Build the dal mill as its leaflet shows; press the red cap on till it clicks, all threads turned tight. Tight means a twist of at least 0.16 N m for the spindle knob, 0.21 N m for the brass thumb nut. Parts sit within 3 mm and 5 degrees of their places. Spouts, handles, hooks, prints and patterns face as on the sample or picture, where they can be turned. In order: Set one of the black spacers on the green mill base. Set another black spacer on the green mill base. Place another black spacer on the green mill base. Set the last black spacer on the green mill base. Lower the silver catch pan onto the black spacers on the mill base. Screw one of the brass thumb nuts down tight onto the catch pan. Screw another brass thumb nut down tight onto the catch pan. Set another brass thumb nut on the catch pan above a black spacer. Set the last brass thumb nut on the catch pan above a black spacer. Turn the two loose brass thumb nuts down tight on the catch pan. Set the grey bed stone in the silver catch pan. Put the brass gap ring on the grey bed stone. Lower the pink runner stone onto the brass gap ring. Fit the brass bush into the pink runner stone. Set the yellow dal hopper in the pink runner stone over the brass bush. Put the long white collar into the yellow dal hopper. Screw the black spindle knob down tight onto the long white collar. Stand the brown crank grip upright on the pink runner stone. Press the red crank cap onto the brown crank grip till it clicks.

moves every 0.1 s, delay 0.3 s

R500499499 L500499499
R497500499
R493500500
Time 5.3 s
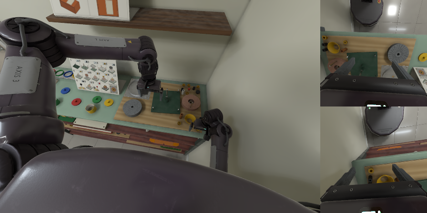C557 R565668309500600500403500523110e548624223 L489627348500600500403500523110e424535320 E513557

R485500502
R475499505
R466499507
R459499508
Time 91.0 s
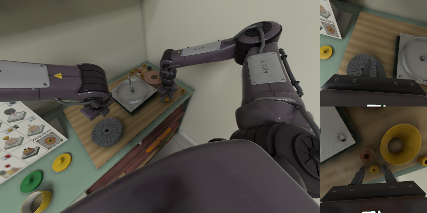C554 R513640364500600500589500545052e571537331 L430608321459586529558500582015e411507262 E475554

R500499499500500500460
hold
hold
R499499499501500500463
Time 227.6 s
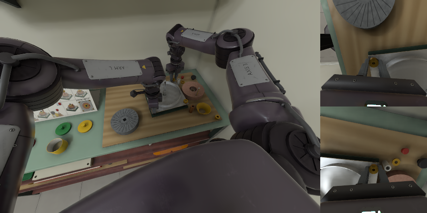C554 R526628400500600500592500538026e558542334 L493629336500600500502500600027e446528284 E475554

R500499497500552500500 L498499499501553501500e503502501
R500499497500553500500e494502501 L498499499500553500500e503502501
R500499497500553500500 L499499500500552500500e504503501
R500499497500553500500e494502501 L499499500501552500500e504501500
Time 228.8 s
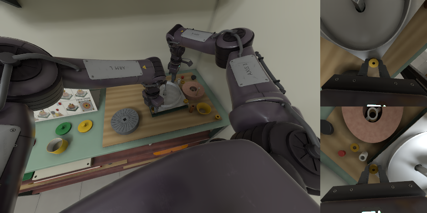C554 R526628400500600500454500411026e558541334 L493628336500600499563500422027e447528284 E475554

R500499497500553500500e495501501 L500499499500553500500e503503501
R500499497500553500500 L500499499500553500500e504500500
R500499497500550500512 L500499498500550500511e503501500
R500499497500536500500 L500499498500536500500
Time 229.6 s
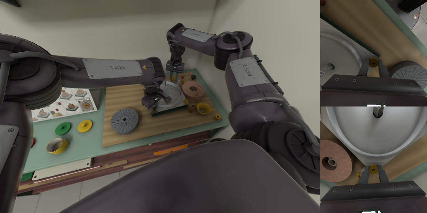C554 R526628400500600500406500535031e559543334 L493628337500600500431500428028e447527284 E475554

hold
hold
hold
R500499497500494500500 L500499498500495500500
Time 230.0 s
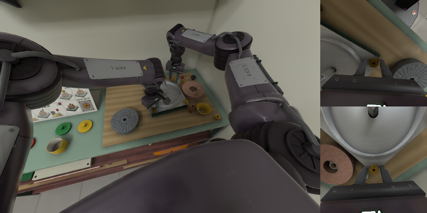C554 R526628400500600500408500539038e558544334 L493628337500600500428500431038e447526284 E475554

R500499497500485500500 L500499498500486500500
R499499497500470500500 L499499498500470500500
R499498498500455500500 L499499499500455500500
R500498498501449500500e493492500 L499500499500448500500
R500498498500448500500 L499500498501447500500e493520504
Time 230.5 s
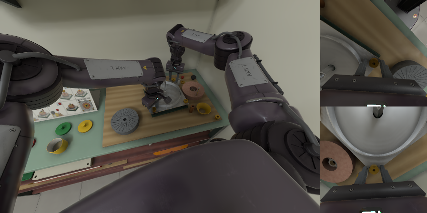C554 R526628399500600500403500523038e558543334 L493628337500600500440500420038e446528285 E475554

R500499497500447500500 L499499498501448500500
R500499497500447500500e494492499 L499499498500448500500
R500498498500448500500 L500499498500447500500e500507501
R500499498500448500500e494499500 L500500498500447500500e502499500
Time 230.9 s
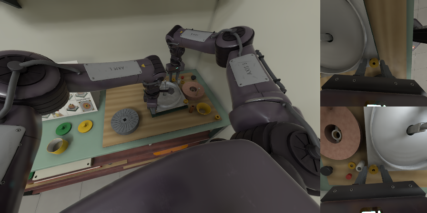C554 R526628400500600500415500448038e558539334 L493628337500600500514500401038e443536286 E475554

R500499498500447500500 L500499498500447500500e502500500
R500499498500447500500e496505501 L500499499500448500500e501502500
R499499498500447500500 L499499499500448500500e502501500
R501500498500448500500e496504501 L499499499500447500500e504503501
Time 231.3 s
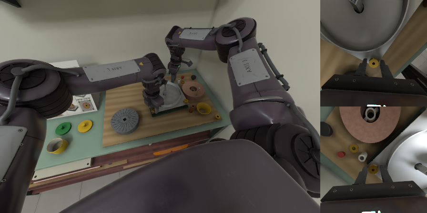C554 R526628399500600500470500405038e557536333 L493629336500600500576500434038e443537286 E475554

R499498498501448500500e497505501 L499499498501447500500e503502501
R500499497500448500500 L500500497501448500500e502499500
R500499497500447500500e494502501 L500499498500447500500e504499500
R499498498500447500500e496505501 L499499498500447500500e504503501
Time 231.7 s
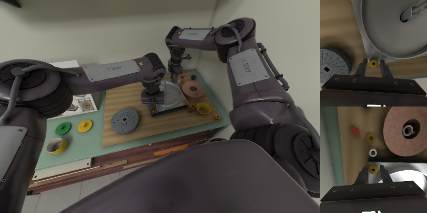C554 R526628400500600500549500413038e557536333 L493628337500600500600500510038e443537286 E475554

R501499498500447500500e496505501 L499499499500448500500e504503501
R500499498500447500500e495503501 L499499499500448500500e503500500
R500499498500448500500e495503501 L500499498500447500500e503502500
R500499498500448500500 L500500497500447500500e502502500
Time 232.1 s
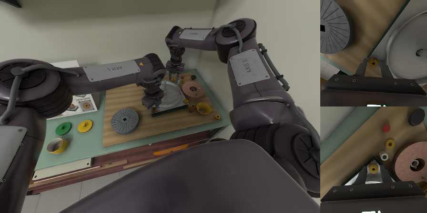C554 R526628399500600500597500475038e557536333 L493628337500600500561500579038e442537287 E475554

R500499498500447500500e495503501 L499500498500447500500e503500500
R499498498500447500500e497506501 L499499499500447500500e503503501
R500499497500448500500 L499499499500447500500e501502500
R500499498500447500500e496503501 L500499498500448500500e502499499
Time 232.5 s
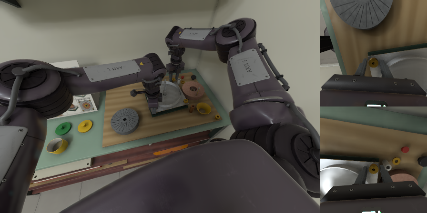C554 R526628400500600500579500562038e557536333 L493628336500600500475500597038e443537286 E475554

R499498498500447500500e496506501 L500499498501448500500e503502501
R500499497500450500462 L500499498501450500462
R500500498500464500500 L499499498500463499500e501505501
R500499498500481500500 L498500498500481500500
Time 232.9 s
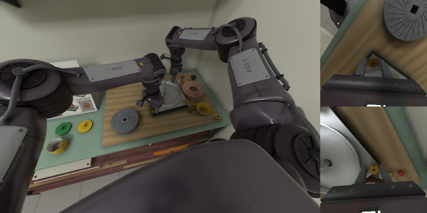C554 R526628399500600500519500598038e557536333 L493628337500600500418500557038e443537286 E475554

R500498498500497500500 L499499498500497500500e505496500
R500498498500512500500 L499499498500511500500
R500500498500530500500 L499499498500530500500
R500500498500545500500 L499499498500546500500
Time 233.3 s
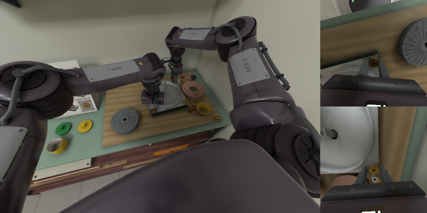C554 R526628399500600500465500594038e557535333 L493628337500600500400500505027e442538286 E475554

R500499497500551500500 L499499498500552500500
R500499497500553500500 L499499498500553500500
R500499497500553500500 L499499498500552500500
R500499497500553500500 L499499498500552500500
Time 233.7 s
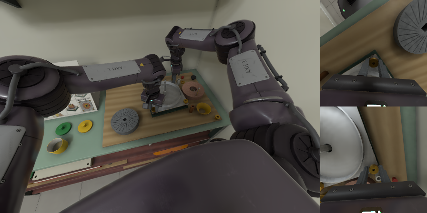C554 R526628400500600500506500600028e557538333 L493629337500600500411500546026e443535286 E475554

R500499497500553500500e495506501 L499499498500553500500e508493498
R500499497500552500500 L499499498500553500500e505500500
R500499497500552500500e494503501 L499499499500552500500e503503501
R500499497500553500500e493500501 L499499499500552500500e504503501
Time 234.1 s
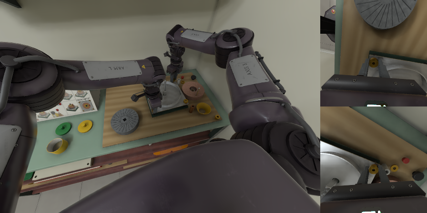C554 R526628400500600500583500556028e558542334 L493629336500600500482500598026e446528284 E475554

R500499497500553500500 L499499499501553500500e503502501
R500499497500553500500e494503501 L499499499501553500500e503502501
R500499497500553500500e493499501 L499499499501553500500e502503501
R500499497500552500500 L499499499501552500500e503503501
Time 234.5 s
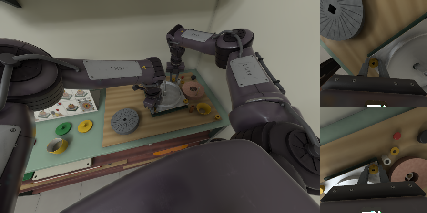C554 R526628400500600500599500488028e558542334 L493629336500600500550500586026e446528285 E475554

R500499497500552500500e494503501 L499499499501552500500e504500500
R500499497500553500500e494501501 L499499499501553500500e503502501
R500499497500553500500 L499499499501553500500e502505502
R500499497500553500500e494502501 L499499499501553500500e502503501
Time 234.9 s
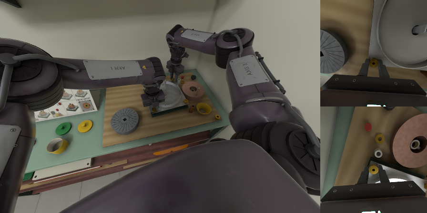C554 R526628400500600500560500420028e558542334 L493629336500600500597500523026e446528284 E475554

R500499497500553500500 L500499499501553500500e504502501
R500499497500552500500e494502501 L500499499500553500500e504501500
R500499497500553500500e495500501 L500499499500553500500e503501500
R500499497500553500500 L500499499500553500500e502503501
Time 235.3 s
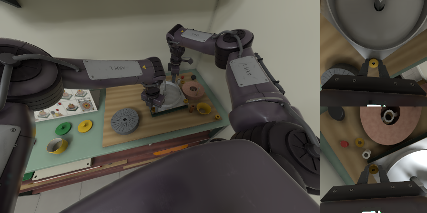C554 R526628400500600500482500402028e558542334 L493629336500600500583500445026e446528284 E475554

R500499497500553500500e495503501 L500499499500553500500e502503501
R500499497500553500500e494500500 L500499499500553500500e503501500
R500499497500553500500 L500499499500553500500e504500500
R500499497500549500511 L500499498500550500512e502503501
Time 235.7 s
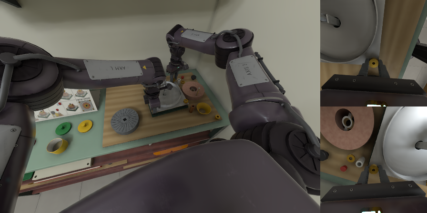C554 R526628400500600500416500445028e558542334 L493629337500600500517500401026e446528285 E475554

R500499497500536500500 L500499498500536500500
R500499497500520500500 L500499498500520500500
R500499497500509500500 L500499498500509500500
hold
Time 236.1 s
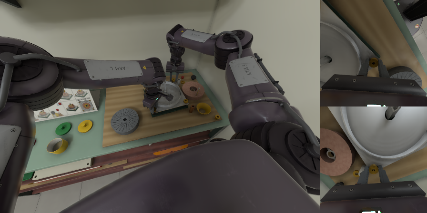C554 R526628400500600500404500527028e558543334 L493629337500600500436500423026e447528284 E475554

R499498498
hold
hold
hold
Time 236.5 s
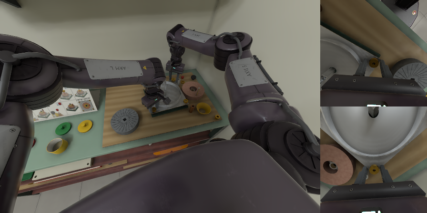C554 R526629399500600500408500540039e558544334 L493629337500600500427500432038e447527284 E475554

R500499497500494500500 L499500498500494500500
R500499497500485500500 L499500498500486500500
R500499498500470500500e496494500 L500499499500470500500
R499499498500455500500 L500499499500455500500
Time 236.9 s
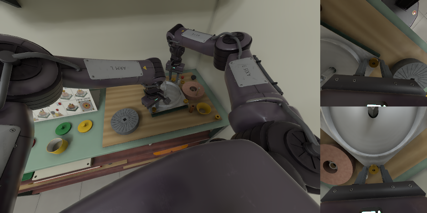C554 R526628399500600500407500536039e558544334 L493629337500600500430500429038e447527284 E475554

R499498498500449500500 L499499498501448500500
R500499497500448500500 L499499498501447500500
R500499497500447500500 L499499499500447500500
R501499498500447500500e493491499 L500500498500448500500
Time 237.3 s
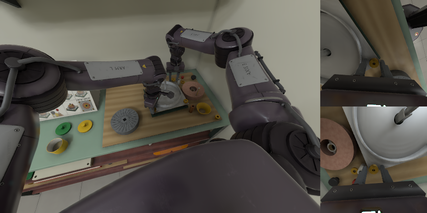C554 R526628400500600500401500486039e558541334 L493629337500600500473500404038e445531285 E475554

R500498498500447500500e493494500 L499500498500448500500e500509501
R500498497500447500500 L499499498501447500500e501500500
R500499497500448500500e495502501 L500499498501447500500e502501500
R500499498500448500500e496506501 L500499498500447499500e502502501
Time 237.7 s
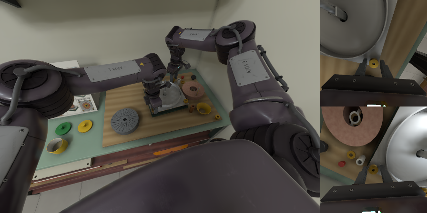C554 R527628399500600500443500418039e557537333 L493629337500600500552500415038e443537286 E475554

R500500498500448500500 L499499499500447499500e502499500
R500500498500447500500e495503501 L499499499500448500500e504499500
R499498498501447500500 L500499498500448500500e504504501
R500499498500448500500e496504501 L500499498500447500500e503502500
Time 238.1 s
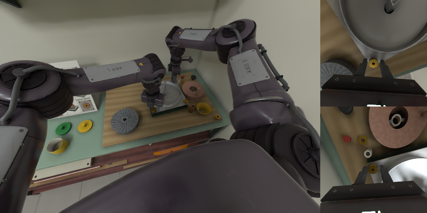C554 R526629399500600500520500402039e557537333 L493629337500600500598500480038e442538287 E475554

R500498498500447500500e495507502 L499500498500447500500e503500500
R500499498500447500500 L499500498500447500500e504503501
R500499498500447500500e495503501 L499499498500447500500e502502500
R499499498500447500500e496505501 L499499498500447500500e503500500
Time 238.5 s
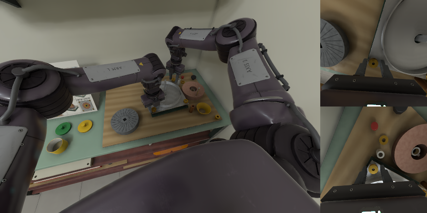C554 R526628399500600500585500447039e557536333 L493629337500600500582500557038e442537286 E475554

R500499498500448500500e496504501 L499499498500448500500e504503501
R500499498500448500500 L500499498500448500500e504503501
R500499498500447500500e495503501 L500499498500447500500e503500500
R499498497500447500500e497506501 L500499498500447500500e502501500
